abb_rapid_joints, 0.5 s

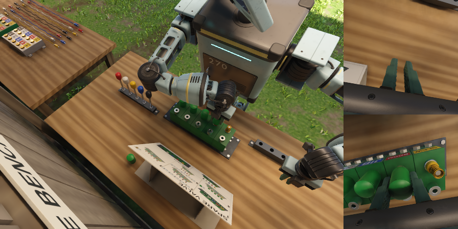R joints 96 1 -89 113 80 -95 112, 276 69 137, -3 0 -100, 1 100 0, 35. L joints 95 82 -79 120 88 -89 38, 374 408 171, 0 -1 -100, 1 100 -1, 14. Torso joints 472. Base. Camera 741 174 904, -41 -33 -85, -59 81 -3
T_ROB_R: MoveAbsJ [95.6,1.1,-89.0,112.9,80.4,-94.7,111.9], vmax, fine, tool0;
T_ROB_R: g_MoveTo 35.3;
T_ROB_L: MoveAbsJ [95.1,81.9,-78.8,120.5,88.1,-89.4,38.1], vmax, fine, tool0;
T_ROB_L: g_MoveTo 14.2;
Set_torso [472.0];
Set_base [0.0,0.0,0.0];

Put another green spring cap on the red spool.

T_ROB_R: MoveAbsJ [93.8,1.3,-91.1,112.2,77.8,-93.1,111.2], vmax, fine, tool0;
T_ROB_R: g_MoveTo 0.8;
Set_base [0.0,0.1,0.0];
